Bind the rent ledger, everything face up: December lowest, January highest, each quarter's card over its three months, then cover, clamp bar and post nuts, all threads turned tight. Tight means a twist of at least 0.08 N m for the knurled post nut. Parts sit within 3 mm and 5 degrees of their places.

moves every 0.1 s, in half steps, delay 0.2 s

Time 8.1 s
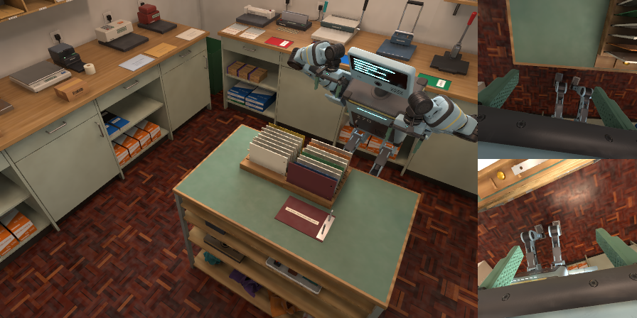C543 R616713605501600500425500566110e585695665 L677718507500600500426500567110e745699513

hold
R500496500 L500494500
R501484502e503486501 L501482502e501486502
R503468503e504468505 L501468502e502470506
R503456501498500501500e506458504 L503456501e503458507
R500448500e509454501 L503448501498500501500e499454509
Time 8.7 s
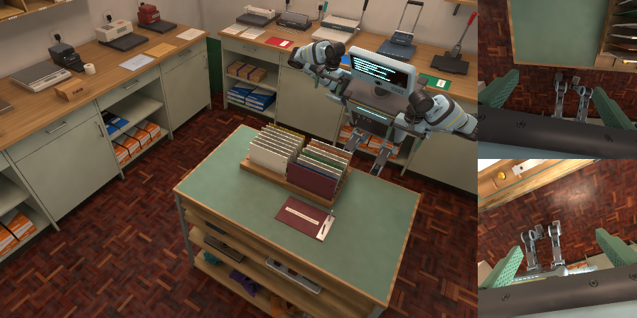C543 R616711605501600501425500566110e585694665 L677715508500600500426500567110e745698513

R500450500e509454501 L500450500e497454510
R500454500e509456501 L498454501e497456510
R500462500e505460502 L500462500e498460507
R500462500e505460502 L500462500e500460506
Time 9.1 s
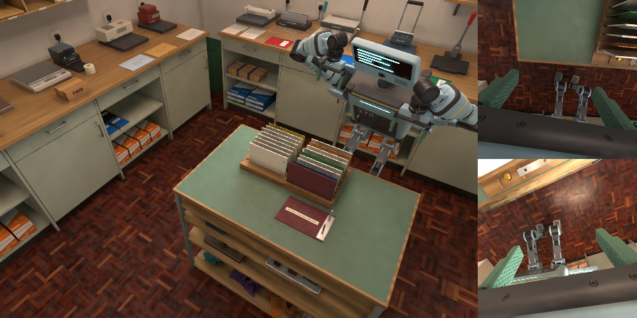C543 R617700605500600500425500566110e587684666 L677704508499600499426500567110e745688515

R500462500e505460502 L499462498e500460506
R500460500e505460502 L499460498e498460505
R497458499e507458502 L500460500e498460505
R497460499e505458502 L500462500e498460507
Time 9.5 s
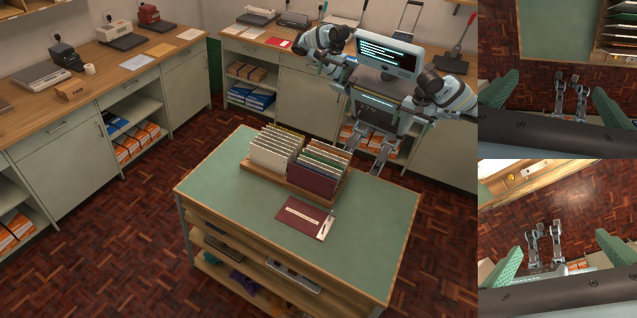C543 R617691605500600500425500566110e589675666 L677695508499600499426500567110e745679517

R499470498e503462503 L499470498e500464504
R499482498502500499500e500470504 L497482499502500499500e503472501
L497496499
hold
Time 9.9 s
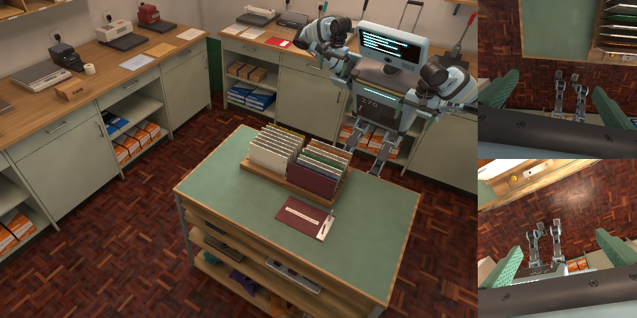C543 R617683605500600500425500566110e590667667 L677688508500600499426500567110e745670518

hold
R500496500
hold
hold
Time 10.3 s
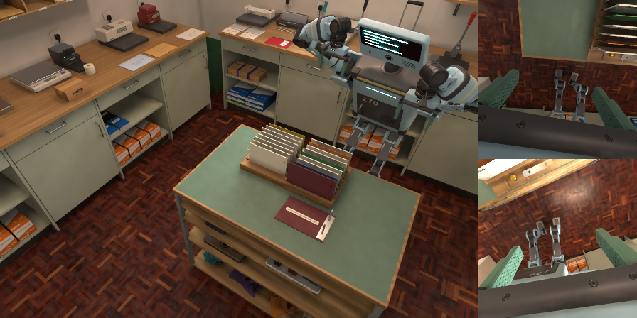C543 R616683605501600501425500566110e590665667 L677688507500600500426500567110e745669518

R500500500 B500499500
B501498500
B501496501
B501494501
B501493501
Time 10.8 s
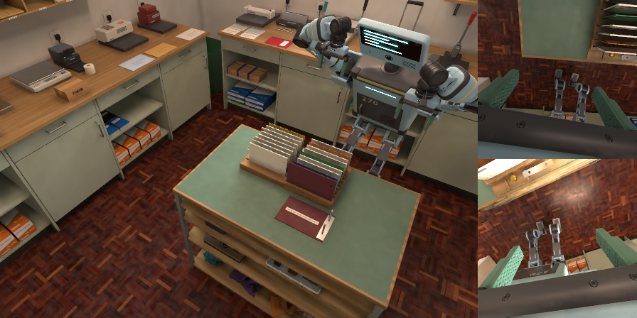C543 R616683605501600501425500566110e589665667 L676688508500600500426500567110e744669518

B502492501
B502490502
B503489502
B503487502
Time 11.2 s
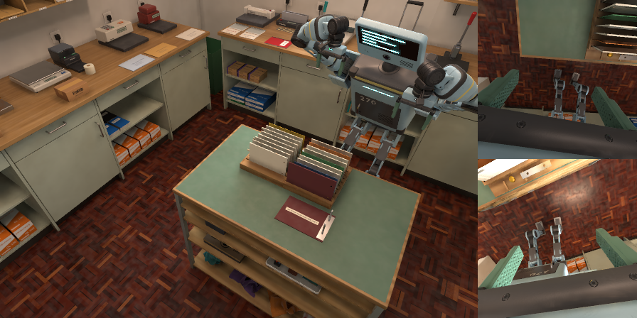C543 R614683606501600501425500566110e587665668 L674688509500600500425500567110e742669519

B503486502
B503485502
B504483502
B504481503
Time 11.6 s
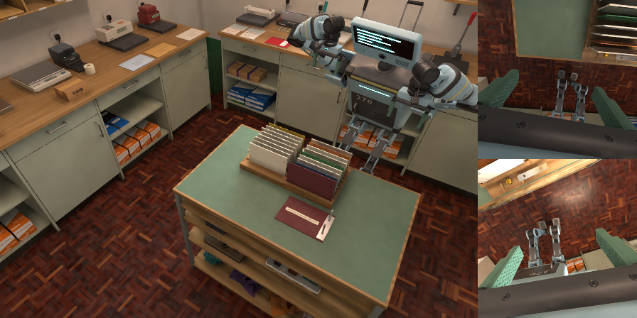C543 R609683608501600501424500566110e581665670 L670688511500600500425500566110e738669522

B505480504
B505479503
B505478503
B505477504
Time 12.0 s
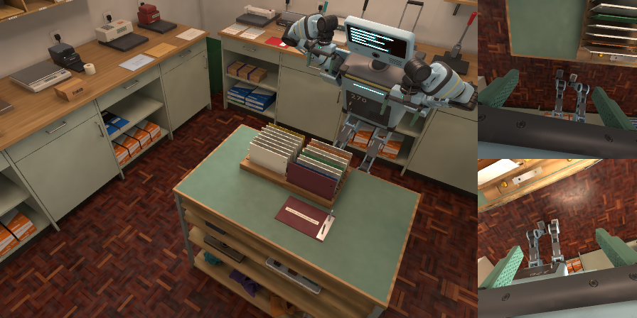C543 R602683611501600501424500565110e574665673 L664688515500600500424500565110e732669526

B505476504
B506475504
B506473504
B506472504
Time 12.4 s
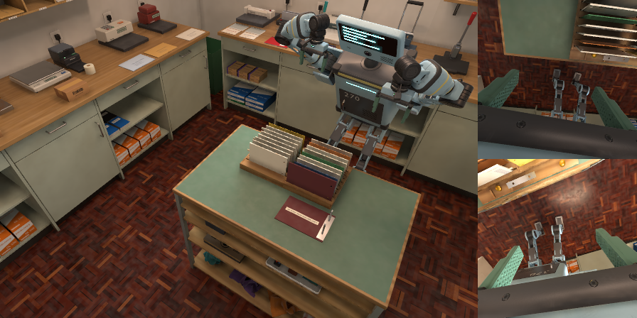C543 R593683615501600501423500564110e565665676 L656688519500600500424500565110e724669532

B507471504
B507470505
B507469505
B507468505
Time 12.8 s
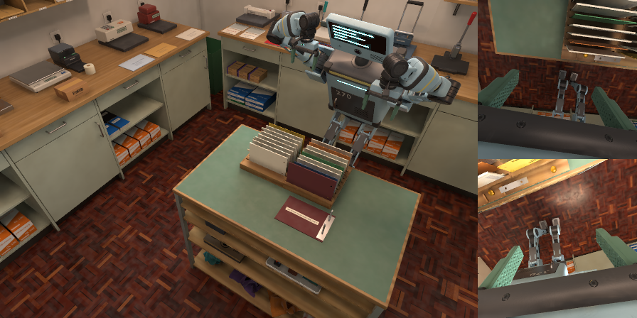C543 R583683619501600501422500563110e553665680 L647688525500600500423500564110e714669537

B508467505
B508466505
B508465506
B508464506
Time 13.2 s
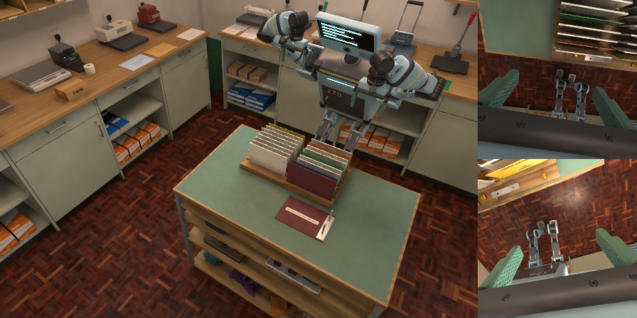C543 R571683624501600501421500562110e540665685 L636688530500600500422500562110e703669544

B508464506
B508464505
B508463506
B509462506
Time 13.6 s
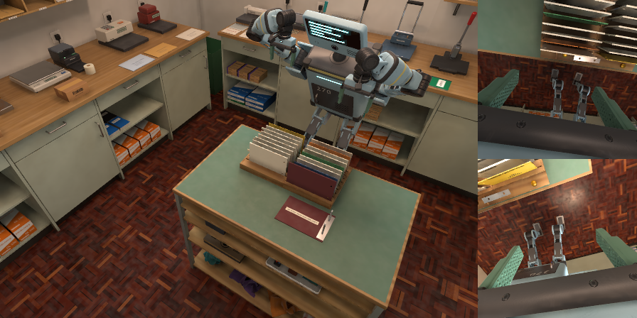C543 R557683629501600501420500560110e525665689 L624688537500600500421500561110e691669552

B509461506
B509461506
B509460506
B509460506
